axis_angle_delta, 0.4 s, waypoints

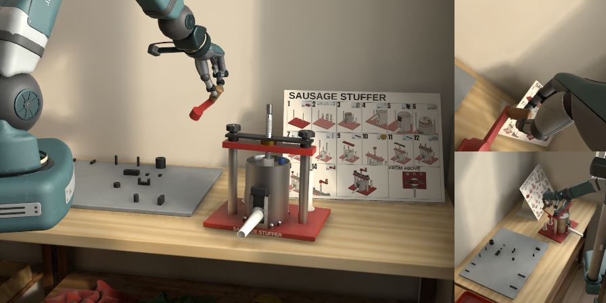R 484 434 1154, 28 15 -95, 59 75 29, 7, tips 17 30 124, 16 60 125, 7 45 63. Base. Camera 202 -1048 1391, 20 95 -25, 98 -20 1

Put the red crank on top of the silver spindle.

position: 8.8 -3.8 7.8; rotation: -0.64 -0.65 0.41 27.8; gripper: 0.0; thumb: 0.2 1.8 -0.6; index: 0.2 -1.7 -0.6; middle: 0.0 0.0 0.0
base: 0.0 0.0 0.0
